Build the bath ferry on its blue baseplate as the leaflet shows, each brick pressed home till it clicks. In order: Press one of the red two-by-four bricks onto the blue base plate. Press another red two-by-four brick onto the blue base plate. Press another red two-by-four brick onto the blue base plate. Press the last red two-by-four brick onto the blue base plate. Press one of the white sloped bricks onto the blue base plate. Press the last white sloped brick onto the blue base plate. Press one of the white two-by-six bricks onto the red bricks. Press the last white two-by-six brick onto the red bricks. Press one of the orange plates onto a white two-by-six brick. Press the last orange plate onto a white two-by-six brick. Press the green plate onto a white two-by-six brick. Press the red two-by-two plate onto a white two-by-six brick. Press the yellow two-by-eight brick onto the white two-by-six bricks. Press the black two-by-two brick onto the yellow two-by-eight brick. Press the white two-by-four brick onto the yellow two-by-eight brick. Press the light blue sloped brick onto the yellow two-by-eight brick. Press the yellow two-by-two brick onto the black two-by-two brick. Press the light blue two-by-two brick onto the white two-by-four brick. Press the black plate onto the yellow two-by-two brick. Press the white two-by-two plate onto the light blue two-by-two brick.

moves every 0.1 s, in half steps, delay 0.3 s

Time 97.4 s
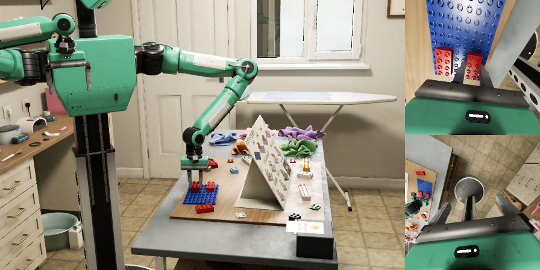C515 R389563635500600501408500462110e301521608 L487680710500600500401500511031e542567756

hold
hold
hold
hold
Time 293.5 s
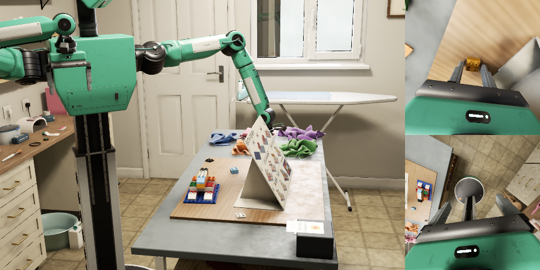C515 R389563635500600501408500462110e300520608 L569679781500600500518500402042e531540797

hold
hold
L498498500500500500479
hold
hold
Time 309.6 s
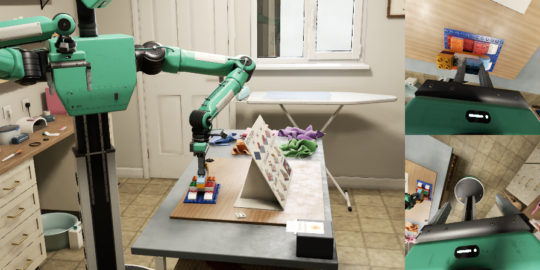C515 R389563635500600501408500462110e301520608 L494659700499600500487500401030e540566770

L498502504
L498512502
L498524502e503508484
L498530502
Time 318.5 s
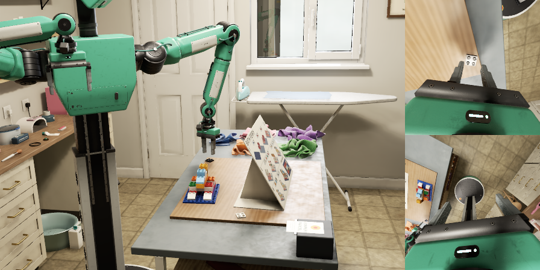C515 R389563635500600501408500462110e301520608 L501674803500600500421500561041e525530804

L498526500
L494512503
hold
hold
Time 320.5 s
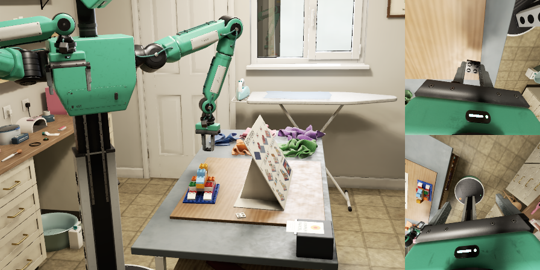C515 R389563635500600501408500462110e300520608 L501664789500600500405500530031e528522795

L492472406500430500500e500502502
L490472409500430500500
L490472407500430500500
L492472406500432500500
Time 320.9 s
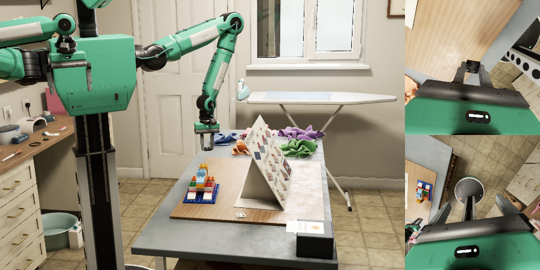C515 R389563635500600501408500462110e301520608 L500657767500600500402500478031e529518792

L492472404500432498500
L491470402500430498500
L489472397500432500500
L489476393500434500500
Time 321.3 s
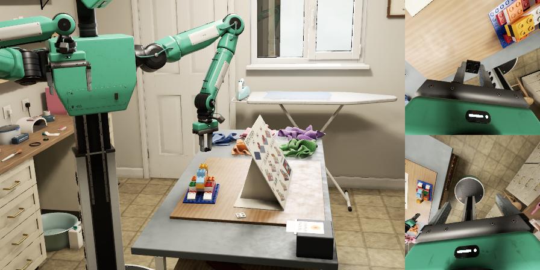C515 R389563635500600501408500462110e301520608 L499652747500600500426500433031e530522793

L491494402500442500500
L493512418500454500500
L493530448500470500500
L496540478500482498500
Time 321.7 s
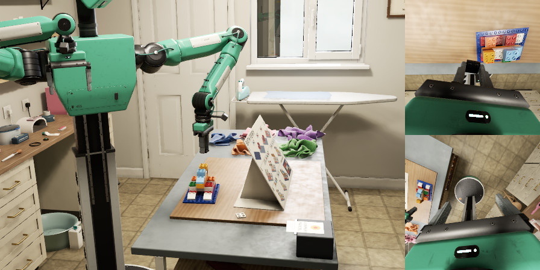C515 R389563635500600501408500462110e301520608 L497646725500600501467501406031e534536791

L498530498498492498500
L496512502
L498502502
hold
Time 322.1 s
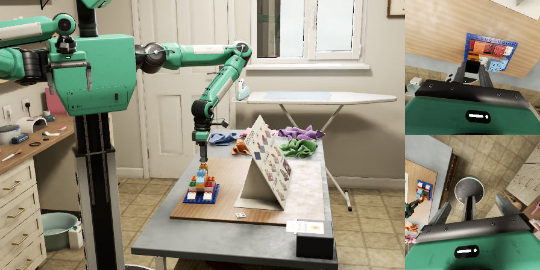C515 R389563635500600501408500462110e301520608 L496653715500600501487501401031e537552784

hold
hold
L494504501500500502500
L494510501
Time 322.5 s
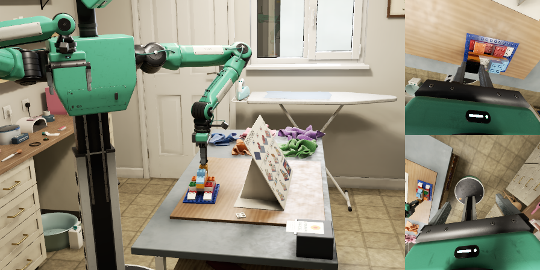C515 R389563635500600501408500462110e301520608 L496654716500600500487500401031e537553784

L494510501
L496508500
hold
L498502502
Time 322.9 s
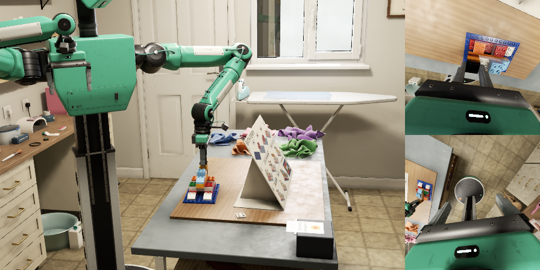C515 R389563635500600501408500462110e301520608 L496656715499600500487500401031e538554784

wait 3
L498500502
L496500502
hold
L496502504
L496514504
L496524502
L496526502
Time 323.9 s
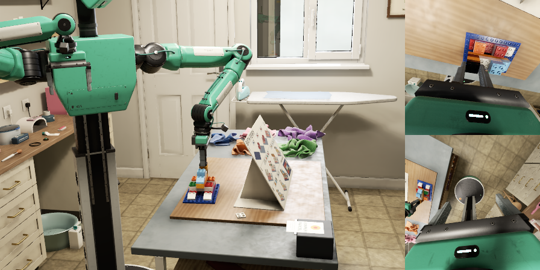C515 R389563635500600501408500462110e301520608 L496657715500600500487500401031e538555783

hold
L498514502
L498494502
L498490502
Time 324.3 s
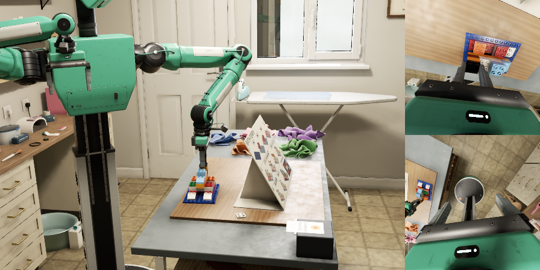C515 R389563635500600501408501462110e301520608 L496658715500600500487500401031e538556783

L498490502
hold
hold
hold
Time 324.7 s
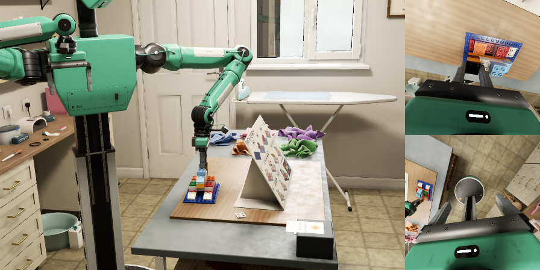C515 R390563635500600501408500462110e301520608 L496658715499600501487501401031e538556783

L498498500498500500511
hold
hold
hold
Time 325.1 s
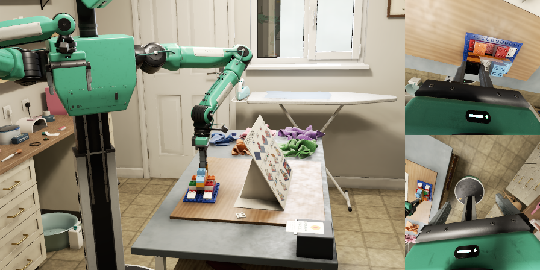C515 R389563635500600501408500462110e301520608 L496658716499600501487500401031e538556783

L496496502
L496486502
L498480500502500500500
L498480500
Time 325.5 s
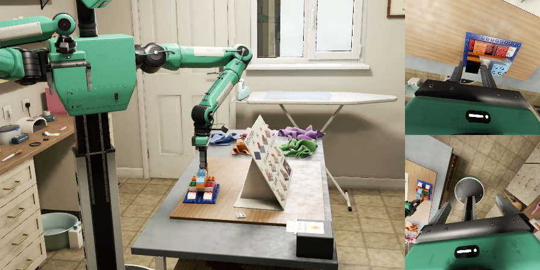C515 R389563635500600501408500462110e301520608 L496658716499600500487500401042e538555783

L498484496
L500484482500500496500
L502482458499498492500
L505480423497494488500
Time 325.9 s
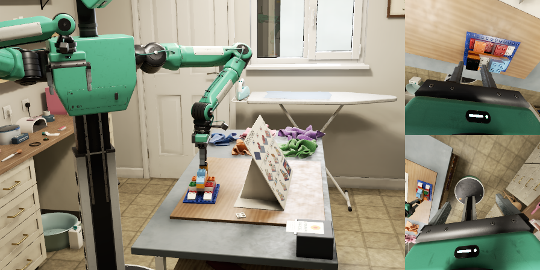C515 R389563635500600501408500462110e301520608 L496654715499600501487501401042e538554784

L509482395496490482500e509588423
L513492376498486478500e505608397
L518504366498486474500e493614378
L520516368500484472500e483608371
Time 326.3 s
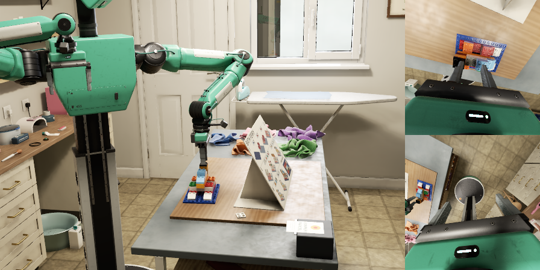C515 R389563635500600501408500462110e301520608 L497651704506600499490500401042e539560779

L525524369499484470500e474592370
L533534375499484470500
L544540382499484470500
L561548396502486472500
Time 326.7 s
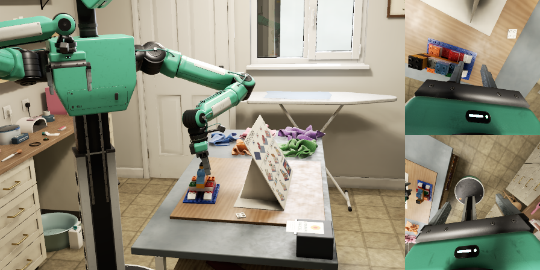C515 R389563635500600501408500462110e301520608 L501652679521598500499501400042e538583756

L579552413502488474500
L589552442500492480500
L588546470499494488500
L572534494499498494500
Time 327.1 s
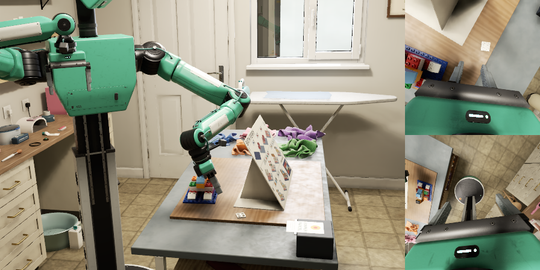C515 R389563635500600501408500462110e301520608 L513662651543590506512501401042e531596732

L547524504
L523516506
L506510503
hold
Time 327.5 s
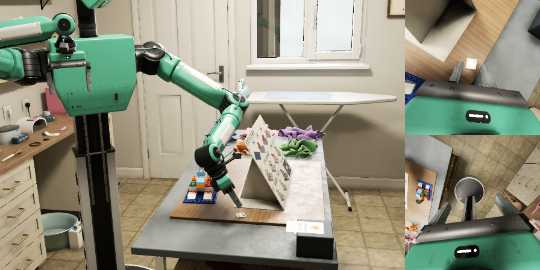C515 R389563635500600501408500462110e300520608 L529671645549587508516500401042e528598725

hold
hold
L500500502
L498506502
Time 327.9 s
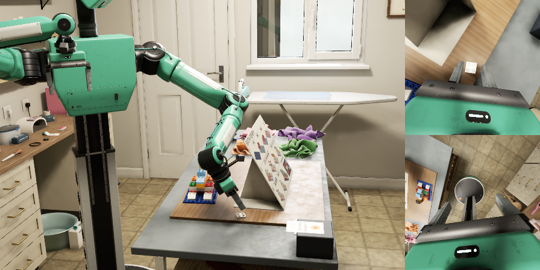C515 R389563635500600501408500462110e300520608 L531673645549587508516500401042e528598726

L498516502
L498528502
L498534502
L498530502
L498520502
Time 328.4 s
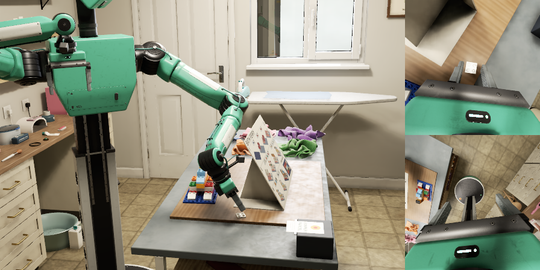C515 R389563635500600501408500462110e301520608 L531674645549587508516500401042e527599726

L498508502
hold
hold
L498498502500500500479
